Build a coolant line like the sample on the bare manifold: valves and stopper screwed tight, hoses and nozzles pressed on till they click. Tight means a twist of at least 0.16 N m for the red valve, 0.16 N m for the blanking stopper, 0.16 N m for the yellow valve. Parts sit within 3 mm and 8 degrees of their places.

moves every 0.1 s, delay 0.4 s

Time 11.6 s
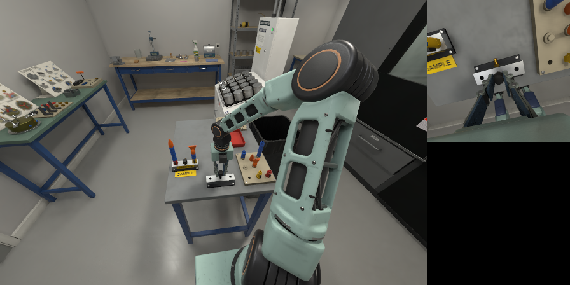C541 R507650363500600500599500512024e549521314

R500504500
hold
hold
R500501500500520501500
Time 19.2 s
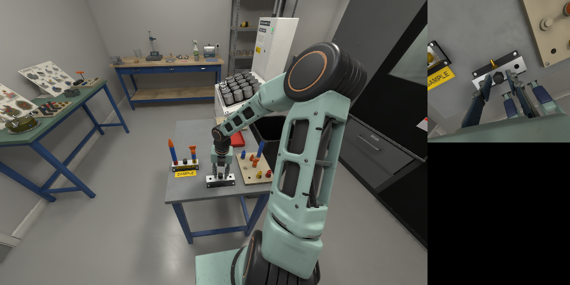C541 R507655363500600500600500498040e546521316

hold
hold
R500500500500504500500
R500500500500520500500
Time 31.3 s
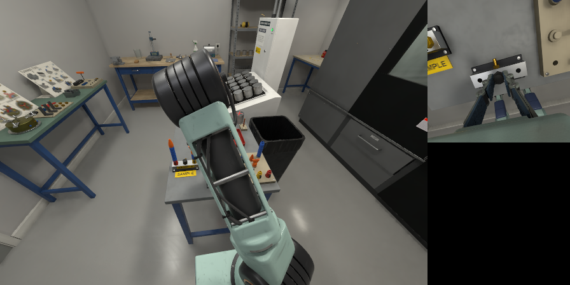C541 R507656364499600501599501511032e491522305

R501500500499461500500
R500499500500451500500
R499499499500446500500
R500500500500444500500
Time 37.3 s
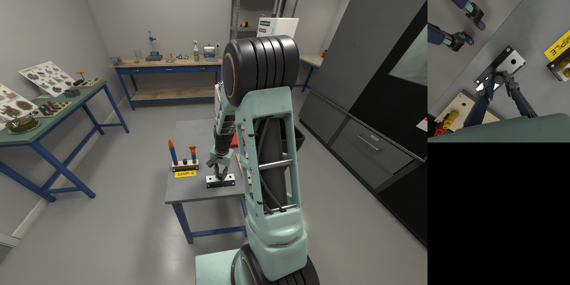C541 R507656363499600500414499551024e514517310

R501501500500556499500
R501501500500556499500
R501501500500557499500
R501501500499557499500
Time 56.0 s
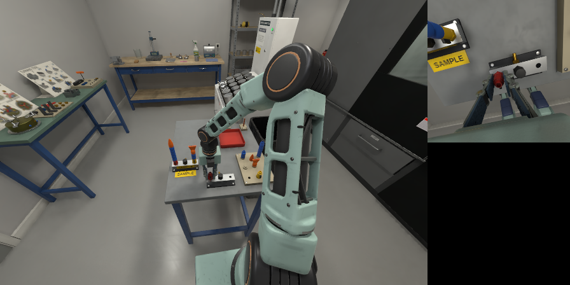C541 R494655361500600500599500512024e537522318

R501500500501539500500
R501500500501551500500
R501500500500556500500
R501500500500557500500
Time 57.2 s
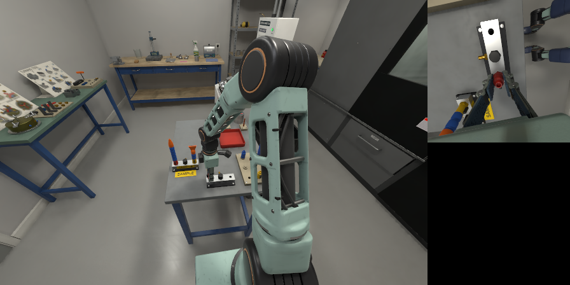C541 R494655362499600500499500400024e521517313

R501500500500558500500
R501500500500558499500
R501501500500558499500
R501501500500557500500
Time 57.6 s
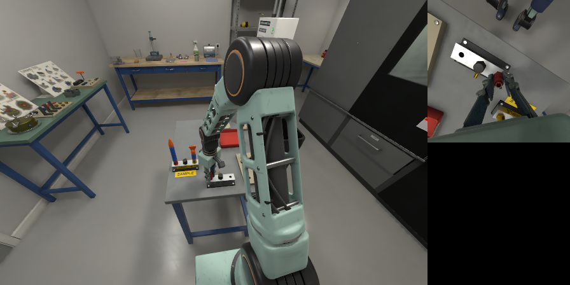C541 R494655361500600500424500435024e514517310

R501501500500558499500
R501500500500557499500
R501500500500557499500
R501500500500558499500
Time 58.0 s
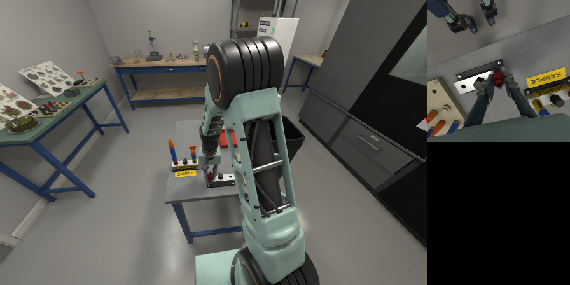C541 R494655362500600500400500506024e509517308

R501500500500557499500
R501500500500558499500
R501501500500558499500
R501500500500557499500
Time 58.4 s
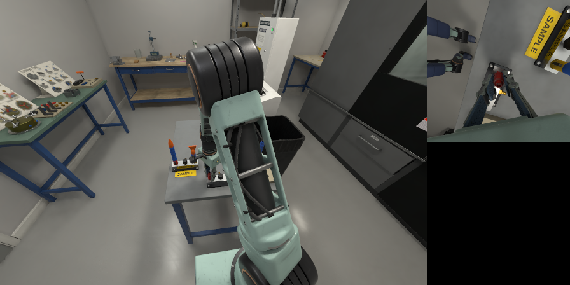C541 R494655361500600500440500580024e502518306

R501500500500557499500
R501500500500557499500
R501500500500556499500
R501500500500550499500
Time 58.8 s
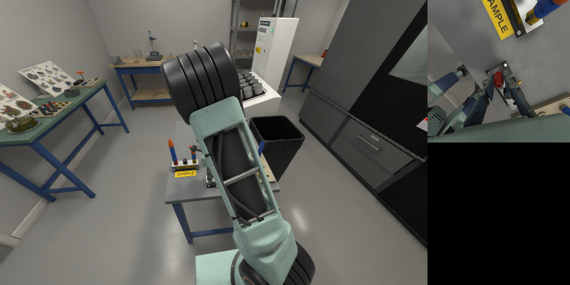C541 R493655362499600500533500594024e492520303

R501500500500539499500
R501500500500522499500
R501500500500507499500
hold
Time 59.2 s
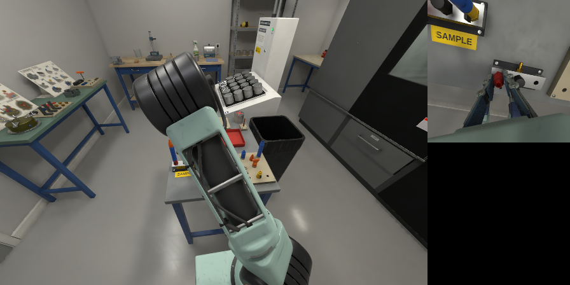C541 R493655362499600500588501547024e486523301

hold
R501500500500500499512
hold
hold
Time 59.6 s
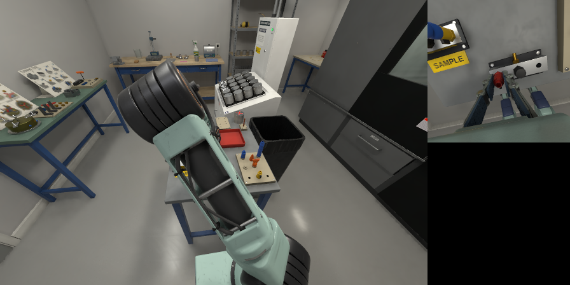C541 R493655362499600500599501511024e481525300

hold
hold
hold
R500493500500491500500
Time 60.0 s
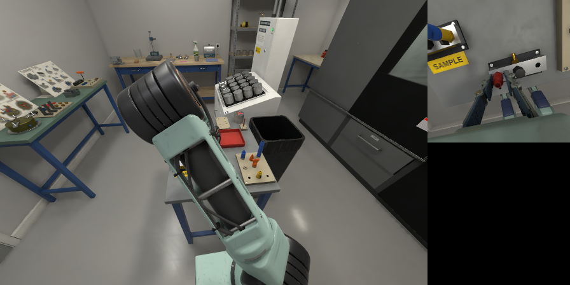C541 R494655362500600500599500510035e481525299

R500481500500476500500
R500477500500462500500
R500484500499450500500
R499492500499443500500
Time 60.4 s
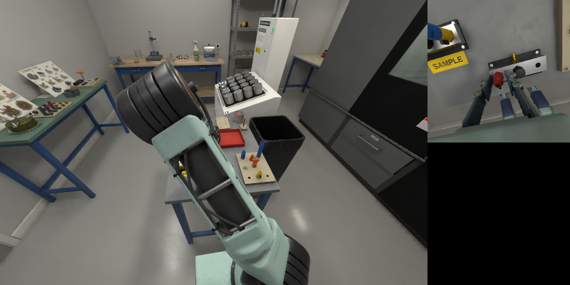C541 R494655362500600500599500512036e481525299

R500497500499441500500
R500498500499440500500
R500499501499441500500
R500499500500441501500
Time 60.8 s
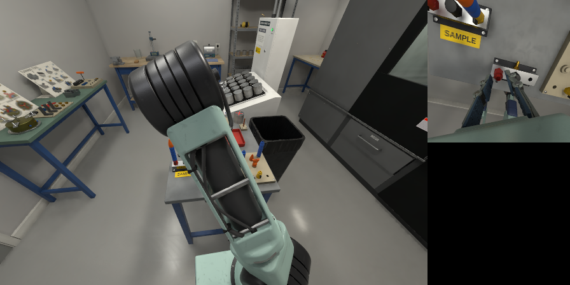C541 R494647362500600500573500568036e488519297

R500500499500441501500
R500499500499441500500
R500500500499441500500
R500500500499441500500
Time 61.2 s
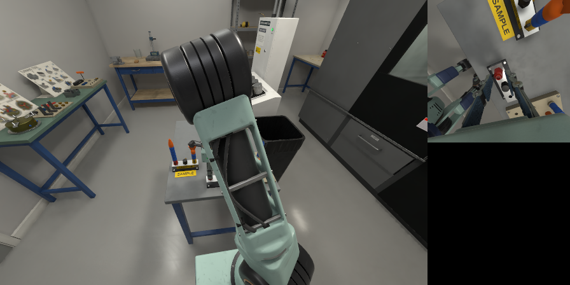C541 R494647362500600500493500600036e497516299

R501500500500440500500
R500499500500440501500
R500500500499441500500
R500500500499441500500
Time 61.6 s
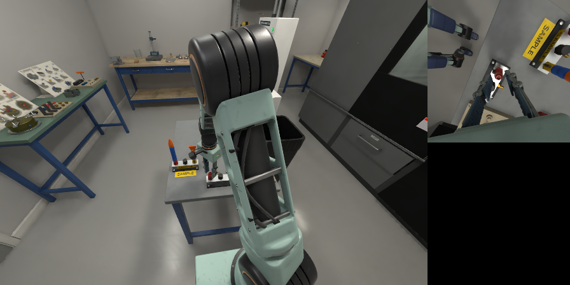C541 R494647361500600500418500557036e504514301

R500500500500442500500
R500500500500442500500
R500500500499441500500
R500501500499441500500
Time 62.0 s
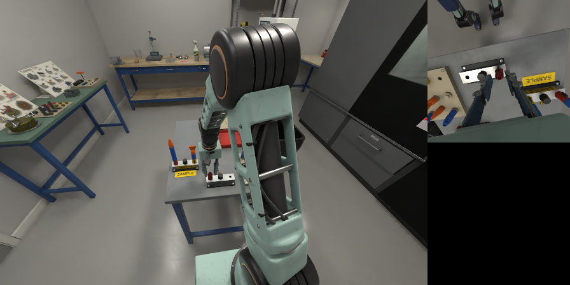C541 R494647362500600500404500471036e511513303

R500501500500440501500
R500501499500442501500
R500501500500441500500e510501504
R500501500500441500500
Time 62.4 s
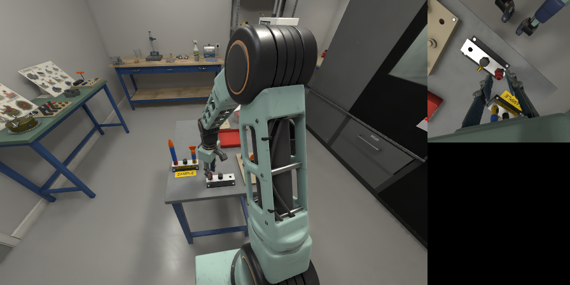C541 R494647361500600500462500407036e517513305

R500501500500441500500
R501503500500441500500
R500508500500441500500
R500514500500448500500
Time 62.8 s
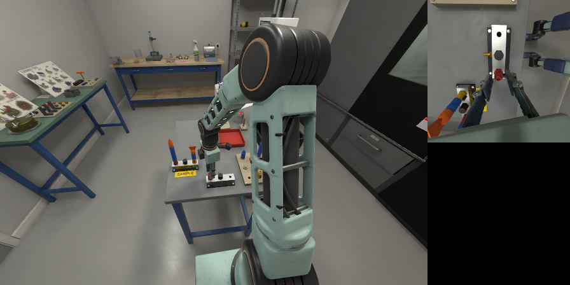C541 R494647361500600500548500412036e522514307

R500521500500461500500
R499519500500476500464
R499510500500490500500
hold
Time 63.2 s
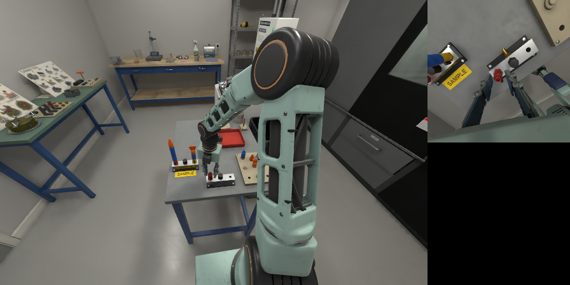C541 R494650361500600500598500482036e528516311

R501499499500500500500
hold
hold
R501499499500511500500
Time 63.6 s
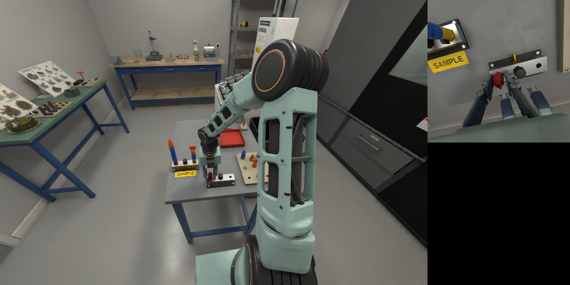C541 R494656361500600500599500512025e531520316

R501499499500530500500
R501500499500546500500
R501500499500554500500
R501500499500558500500
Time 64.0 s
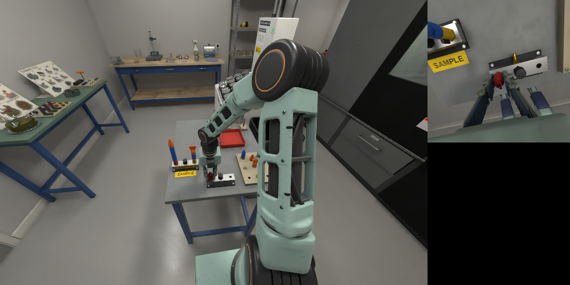C541 R494656361500600500600500510024e531520316

R501500499500559500500
R501500500500559500500
R501500500500559500500
R501500500500558500500
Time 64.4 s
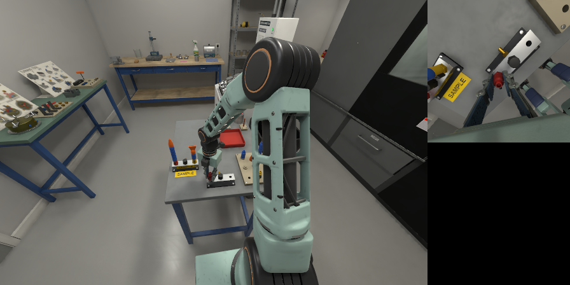C541 R494656361500600500577500436024e524518314

R501500500500558500500
R501500500500558499500e479499492
R501500500500559499500
R501500500500558499500
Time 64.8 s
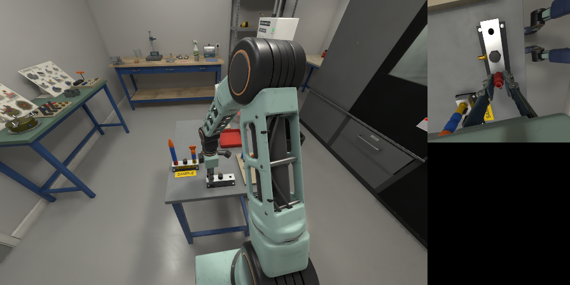C541 R494656362500600500511500401024e519517312

R501500500500558499500
R501500500501558499500
R501500500500558499500
R501500500500557499500
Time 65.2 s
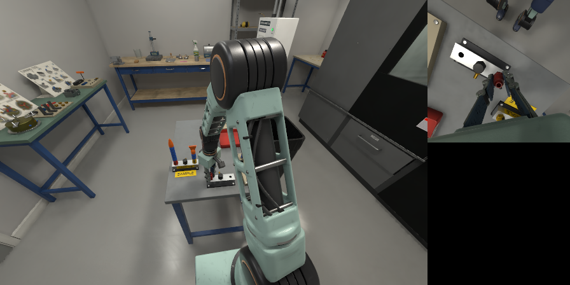C541 R494656362500600500431500428024e511517310

R501500500501557499500
R501500500500558499500
R501500500500558499500
R501500500500557499500
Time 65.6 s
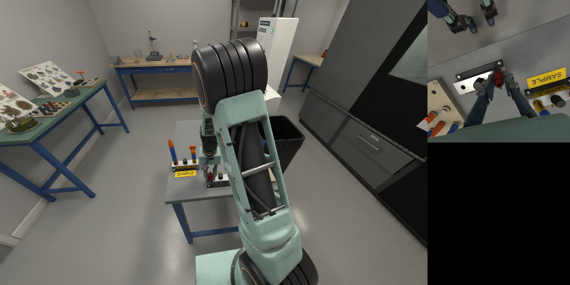C541 R494656361499600500400499506024e504518307

R501500500500557499500
R501500500500558499500e475508492
R501500500500558499500
R501500500500557498500
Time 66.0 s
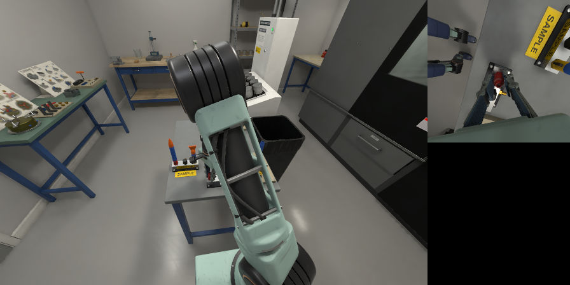C541 R493656361499600500440499580024e497519305

R501500500500558499500
R501500500500558499500
R501500500500558499500
R501500500500553499500
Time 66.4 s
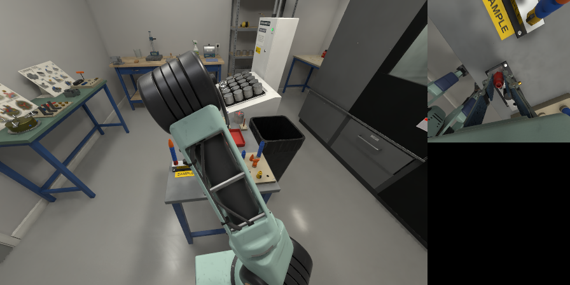C541 R493656362499600500533500595024e485523301

R501500500500544499500
R501500500500530499500
R501499500500514499500
hold
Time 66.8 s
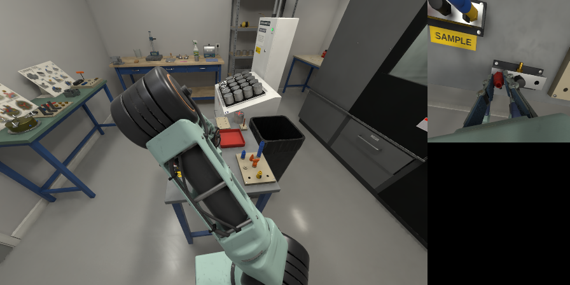C541 R493656362499600500589501546024e479527299

hold
R501499500500499499512
hold
hold
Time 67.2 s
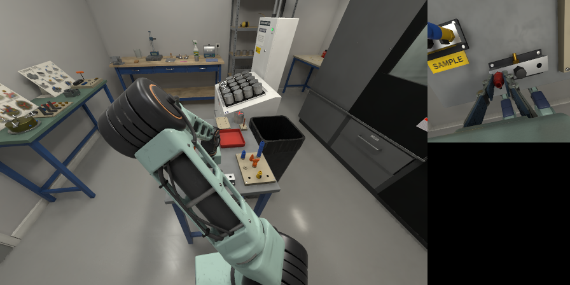C541 R493656362499600501599501511024e474530297

hold
R499499500499498500500
R500488500499485500500
R500477500500469500500
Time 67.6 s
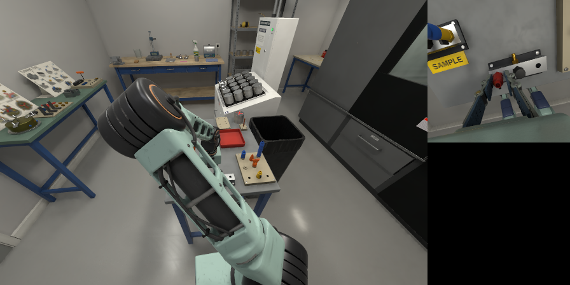C541 R493656362500600501599500511036e474530297

R500479499500455500500
R500489499499445500500
R500495501499441500500
R500497501500441500500
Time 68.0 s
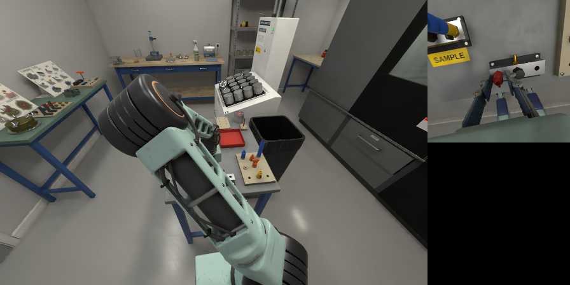C541 R494652362500600500596500527036e475528296

R500498500500441500500e519491504
R500499500499440500500
R500500500499441500500
R500500500499441501500
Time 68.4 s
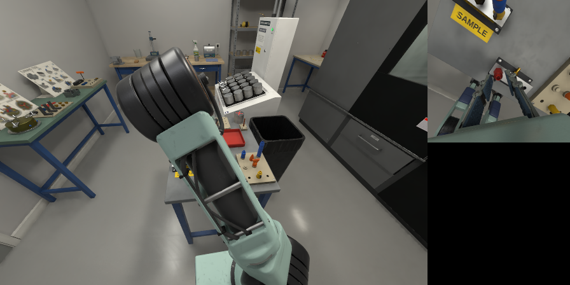C541 R494647362500600500547500588036e485521296

R500500499499441501500
R500499500500441500500
R500499500500441500500
R500500500499441500500
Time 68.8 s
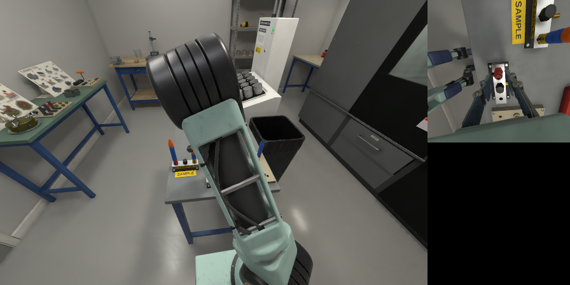C541 R494647362500600500460500592036e493517298

R500500500499441500500
R500500500499441500500e512498504
R500500500500441500500
R500500500500441501500
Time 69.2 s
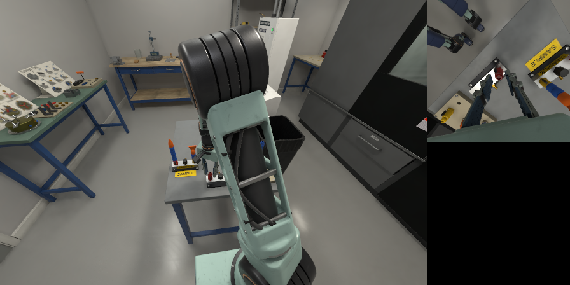C541 R494647361500600500404500527036e502515300

R501500500499441500500
R501500500499441500500
R499501500500440500500
R500501500500441500500
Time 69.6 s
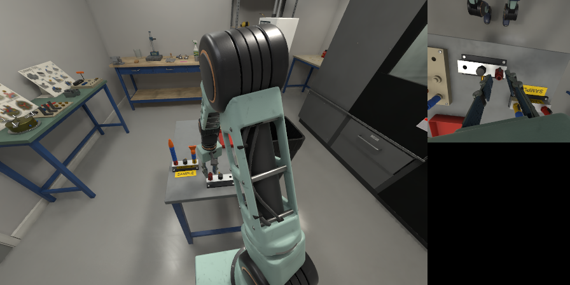C541 R494647361500600501419501442036e507514302

R500501499499441500500e511500504
R500501500499441500500
R500501500500441500500
R501502500500441501500
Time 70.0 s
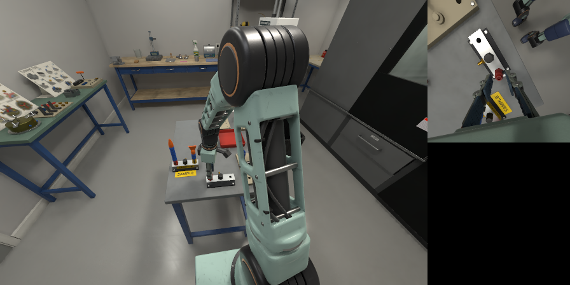C541 R494647361500600501495501400036e514514304

R500505500500441501500
R500510500500443500500
R500518500500454500500
R500522500500468500464
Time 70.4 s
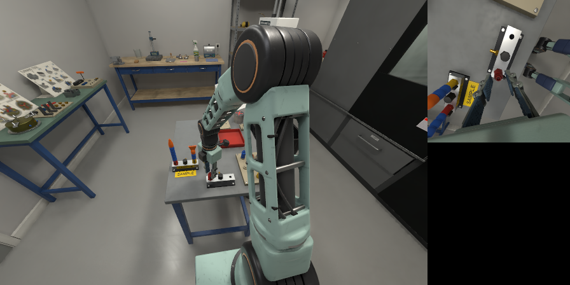C541 R494648361500600500574500433036e519514307

R500515500500483500500
hold
R499500499
hold
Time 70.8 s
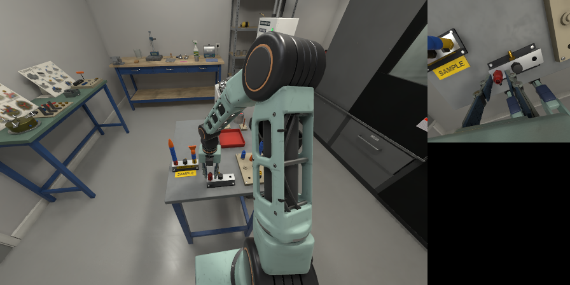C541 R494654361500600500600500502036e525517312

hold
R501500500500504500500
R501500500500520500500e491498496
R501500500500538500500
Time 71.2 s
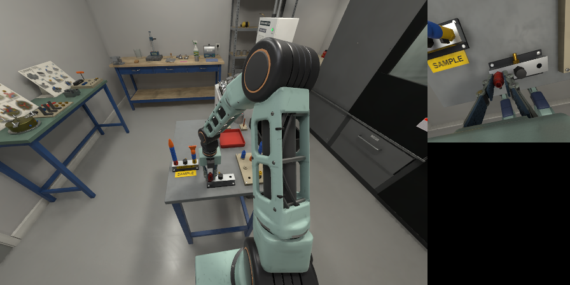C541 R494656361500600500599500512024e525519315

R501500500500550500500
R501500500500555500500
R501500500500556500500
R502500500500557500500
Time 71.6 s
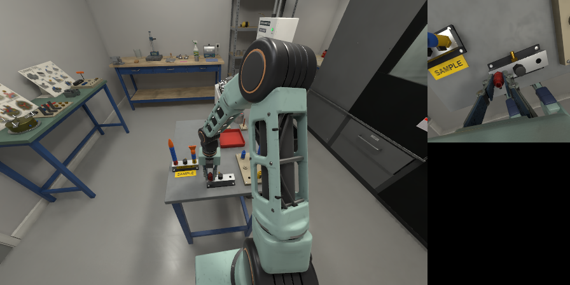C541 R494656361500600500600500492024e524518314

R502500500500557499500
R502500500500557499500
R502500500500557499500
R502500500500557499500e480500493
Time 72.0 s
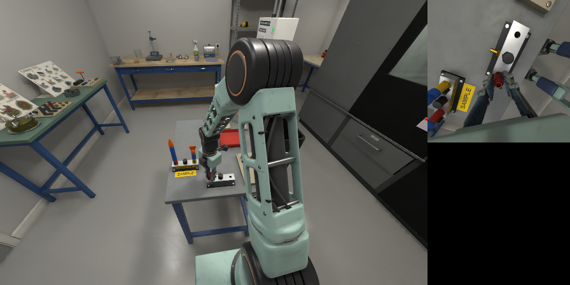C541 R494656361500600500562500422024e518517312

R502500500500557499500
R502500499500557499500
R502500499500557499500
R502500499500557499500
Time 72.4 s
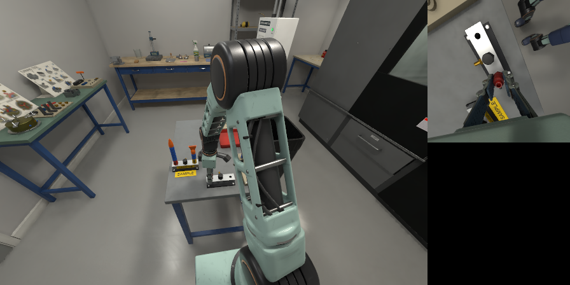C541 R494656361500600500482500402024e511517310

R502500499500557499500
R502500500500558499500
R502500500500558499500e478505493
R501500499500557499500
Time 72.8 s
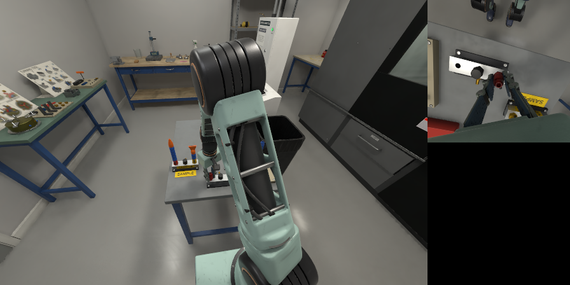C541 R494656361499600500409500458024e502518307

R501500499500556499500
R501500500500557499500
R501500500500558499500
R501500500500558499500
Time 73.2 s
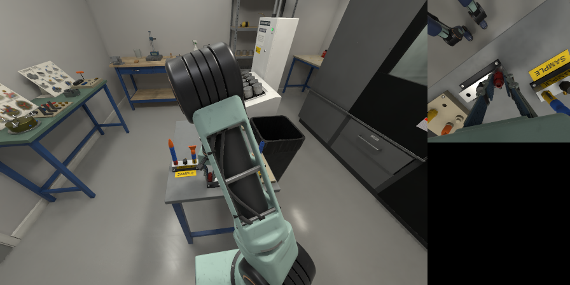C541 R493656362499600500405499531024e496520305

R501500500500557499500e475511492
R501500500500557499500
R501500500500557499500
R501500500500557499500
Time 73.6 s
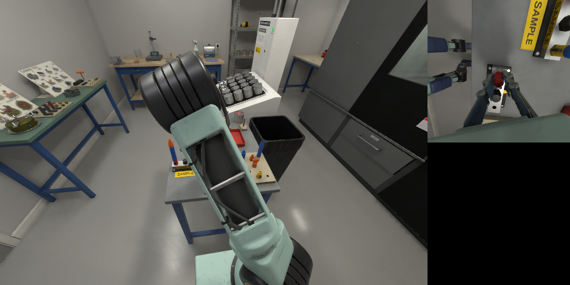C541 R493656362499600500471500596024e486523301

R501500500500557499500
R501500500500556499500
R501500500500549499500e479516493
R501500500500540499500
